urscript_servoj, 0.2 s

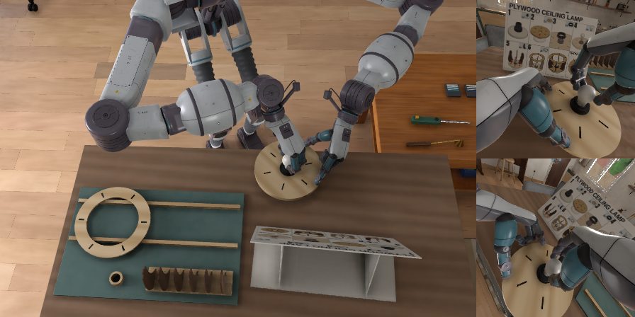R joints 114 43 -90 128 46 -86 85, 636 -45 121, 0 0 -100, 100 5 0, 34, tips 17 29 153, 34 84 155, 8 83 154. L joints 94 56 -80 120 59 -36 71, 652 32 70, -15 -62 -77, -97 23 1, 84, tips 21 12 151, 21 -129 153, 8 -54 93. Torso joints 394. Base. Camera 1276 -447 1394, -48 17 -86, 40 91 -4
servoj([1.9865, 0.7432, -1.5741, 2.2421, 0.8091, -1.4947, 1.4817]) # right
rq_move(182) # right
set_thumb([0.017, 0.029, 0.153]) # right
set_index([0.034, 0.084, 0.155]) # right
set_middle([0.008, 0.083, 0.154]) # right
servoj([1.6393, 0.9781, -1.4036, 2.0910, 1.0221, -0.6283, 1.2363]) # left
rq_move(76) # left
set_thumb([0.021, 0.012, 0.151]) # left
set_index([0.021, -0.129, 0.153]) # left
set_middle([0.008, -0.054, 0.093]) # left
set_torso([0.394])
set_base([0.000, 0.000, 0.0000])

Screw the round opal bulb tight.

servoj([1.9855, 0.7339, -1.5751, 2.2386, 0.8055, -1.5056, 1.4958]) # right
rq_move(214) # right
set_thumb([0.032, 0.049, 0.148]) # right
set_index([0.031, 0.074, 0.152]) # right
set_middle([0.008, 0.075, 0.151]) # right
servoj([1.6283, 0.9742, -1.3978, 2.0943, 0.9929, -0.6304, 1.2652]) # left
rq_move(93) # left
set_thumb([0.025, 0.009, 0.152]) # left
set_index([0.022, -0.122, 0.154]) # left
set_base([0.000, 0.000, -0.0002])
